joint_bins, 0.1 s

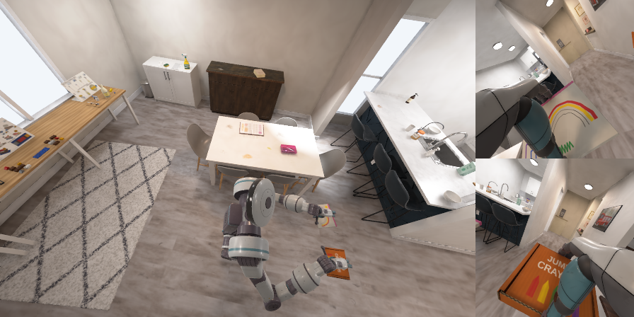R joints 35 27 -21 115 13 -75 38, 735 -176 285, 32 13 -94, 94 -9 31, 119, tips 22 -20 148, 30 136 149, 6 135 153. L joints 36 20 -24 114 -4 -84 30, 736 171 283, 31 14 -94, -94 -8 -33, 119, tips 23 26 145, 30 -138 149, 6 -138 153. Torso joints 555. Base. Camera -129 -334 1660, 3 61 -79, 99 6 8

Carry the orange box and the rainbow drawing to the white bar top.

128 128 128 128 128 128 128 255 128 128 128 128 128 128 128 128 128 128 128 128 128 128 128 128 255 128 128 128 128 128 128 128 128 128 128 152 127 129
